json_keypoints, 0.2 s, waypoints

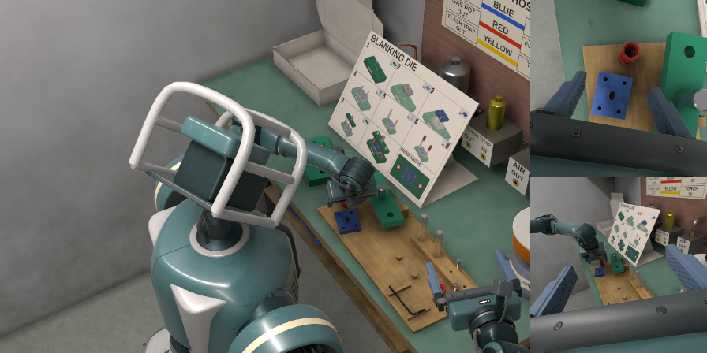R 415 -166 336, 32 95 -7, 94 -31 10, 110. L 426 298 86, 12 48 -87, 97 -25 0, 77. Base. Camera -130 -765 1275, 23 70 -67, 92 -39 -9
{"right": {"points": [376.4, -279.9, 343.9, 353.2, -146.2, 328.9, 476.0, -186.6, 342.5]}, "left": {"points": [411.5, 239.6, 189.7, 473.1, 285.8, 85.8, 379.3, 309.6, 85.8]}, "base": [0.0, 0.0, 0.000]}

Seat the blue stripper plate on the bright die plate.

{"right": {"points": [376.3, -279.8, 344.1, 353.0, -146.2, 329.0, 475.9, -186.5, 342.7]}, "left": {"points": [410.3, 230.2, 181.0, 471.7, 276.1, 76.8, 377.9, 299.8, 76.8]}, "base": [0.1, -0.1, 0.000]}
